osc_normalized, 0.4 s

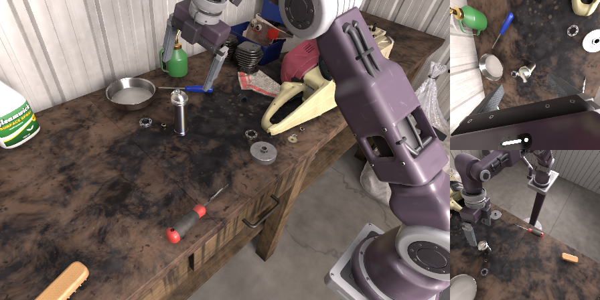R 674 -32 212, 29 9 -95, -92 -26 -31, 110. Camera 187 352 567, 47 -53 -70, -69 -72 7

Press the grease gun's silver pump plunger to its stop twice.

[0.020, 0.002, -0.056, 0.001, 0.000, -0.016, -0.27]
